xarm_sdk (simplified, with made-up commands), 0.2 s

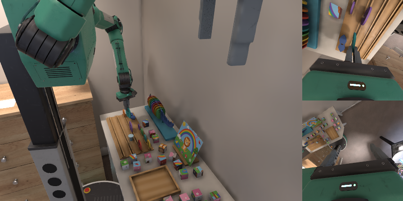R 420 -550 800, 0 0 -100, 0 -100 0, 110. L 249 347 124, 0 0 -100, -89 -46 0, 5. Base. Camera 292 -847 889, 8 85 -52, 99 -11 -2
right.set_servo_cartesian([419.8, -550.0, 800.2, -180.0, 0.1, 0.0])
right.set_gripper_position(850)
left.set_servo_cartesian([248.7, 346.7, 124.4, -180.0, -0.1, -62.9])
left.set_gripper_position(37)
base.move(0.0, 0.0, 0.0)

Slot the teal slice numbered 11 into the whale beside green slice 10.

right.set_servo_cartesian([420.0, -550.1, 800.2, -179.9, 0.2, 0.0])
left.set_servo_cartesian([265.9, 342.8, 149.0, -180.1, -0.1, -53.4])
left.set_gripper_position(0)
base.move(0.1, -0.1, 0.0)
